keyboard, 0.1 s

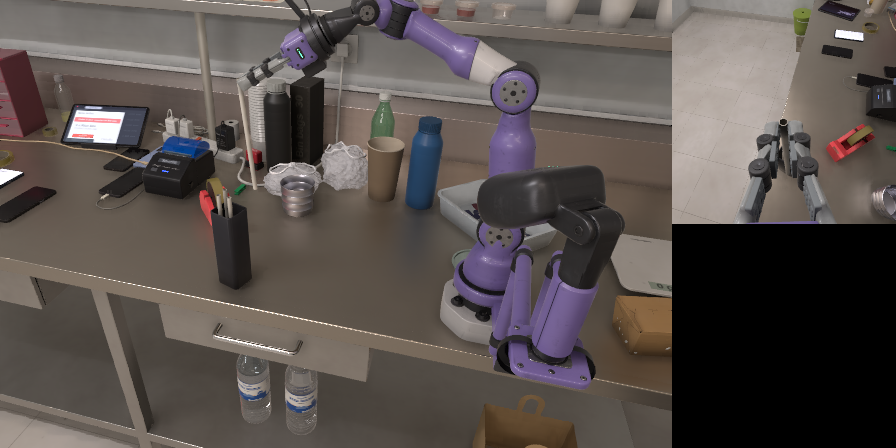R -131 225 761, -85 53 0, -2 -4 100, 7. Camera 641, 2 54 84, 100 -3 0

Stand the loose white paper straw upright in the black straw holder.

> a7 w3 j1 x1
